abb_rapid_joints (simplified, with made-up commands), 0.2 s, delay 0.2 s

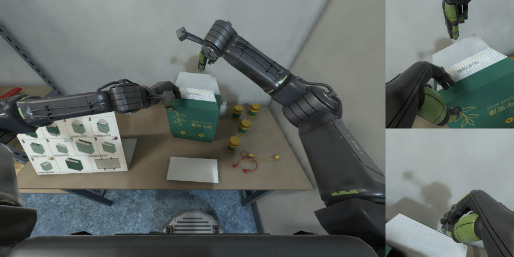R joints 86 18 -65 81 36 -80 69, 664 -38 1133, 32 17 -93, 94 -17 30, 0, tips 15 40 125, 24 51 126, 6 51 126, -10 40 66, -21 39 60. L joints 93 48 -91 123 38 -56 85, 515 69 1061, 30 -33 -89, -91 18 -37, 41, tips 15 -19 124, 23 -74 126, 6 -75 125, -10 -40 66, -22 -39 59. Torso joints 427. Base. Head 0 50. Camera 102 1 1391, 64 0 -77, 0 -100 0
T_ROB_R: MoveAbsJ [86.2,17.5,-65.4,81.0,36.3,-79.6,69.0], v10, fine, tool0;
T_ROB_R: g_MoveTo 0.0;
T_ROB_R: Set_thumb [15.5,40.3,124.5];
T_ROB_R: Set_index [24.1,51.0,125.9];
T_ROB_R: Set_middle [6.3,50.6,125.8];
T_ROB_R: Set_ring [-9.8,40.2,66.1];
T_ROB_R: Set_little [-21.4,39.2,59.9];
T_ROB_L: MoveAbsJ [92.8,48.1,-91.3,123.5,37.6,-56.0,84.6], v10, fine, tool0;
T_ROB_L: g_MoveTo 40.8;
T_ROB_L: Set_thumb [15.4,-18.8,124.3];
T_ROB_L: Set_index [23.5,-74.4,125.5];
T_ROB_L: Set_middle [6.4,-74.7,125.3];
T_ROB_L: Set_ring [-9.9,-40.3,65.8];
T_ROB_L: Set_little [-21.6,-39.2,59.0];
Set_torso [426.7];
Set_base [0.0,0.0,0.0];
Set_head [-0.1,49.9];

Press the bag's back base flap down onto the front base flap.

T_ROB_R: MoveAbsJ [86.3,17.5,-65.9,80.9,36.2,-79.1,69.2], v10, fine, tool0;
T_ROB_R: Set_thumb [15.3,44.8,122.8];
T_ROB_R: Set_index [23.1,47.0,123.9];
T_ROB_R: Set_middle [6.5,48.7,123.9];
T_ROB_R: Set_ring [-9.8,40.2,61.5];
T_ROB_R: Set_little [-20.5,39.3,55.5];
T_ROB_L: MoveAbsJ [92.6,48.1,-91.3,123.6,37.2,-56.0,84.8], v10, fine, tool0;
T_ROB_L: g_MoveTo 40.7;
T_ROB_L: Set_thumb [15.5,-19.2,124.7];
T_ROB_L: Set_index [23.5,-74.3,125.6];
T_ROB_L: Set_middle [6.6,-74.2,125.6];
T_ROB_L: Set_ring [-9.9,-39.6,65.2];
T_ROB_L: Set_little [-21.4,-39.2,58.8];
Set_base [0.2,0.1,0.0];
Set_head [0.0,49.9];
